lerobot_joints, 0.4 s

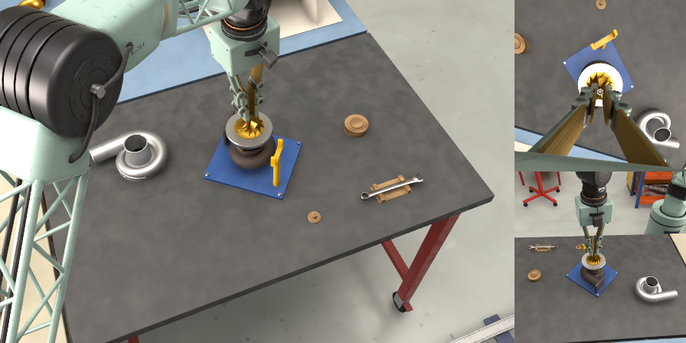R joints 48 35 82 0 63 -60, 601 -630 199, 0 0 -100, -22 98 0, 11. Torso joints 24. Base. Camera -173 -367 1123, 54 -19 -82, -36 -93 -2
{"j1.pos": 47.7, "j2.pos": 35.1, "j3.pos": 81.5, "j4.pos": -0.2, "j5.pos": 63.5, "j6.pos": -60.3, "grip.pos": 6, "t1.pos": 24.3, "forward.pos": 0.0, "left.pos": 0.0, "turn_left.pos": 0.0}

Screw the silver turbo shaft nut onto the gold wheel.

{"j1.pos": 47.8, "j2.pos": 35.2, "j3.pos": 81.6, "j4.pos": -0.1, "j5.pos": 63.4, "j6.pos": -21.6, "grip.pos": 0, "t1.pos": 24.2, "forward.pos": 0.0, "left.pos": 0.1, "turn_left.pos": 0.0}
